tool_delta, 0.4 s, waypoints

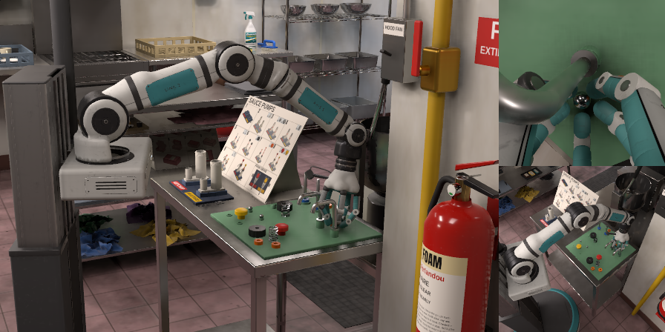R 245 723 1896, -16 97 -18, 94 21 28, 25, tips 0 -21 147, 20 -6 146, 12 16 147, -12 17 146, -20 -6 147. Base. Camera 756, 0 28 96, 100 0 0

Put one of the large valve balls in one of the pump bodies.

R500500507500500500489t500506499i495501499m497496499r503495499l506502499 B500500500
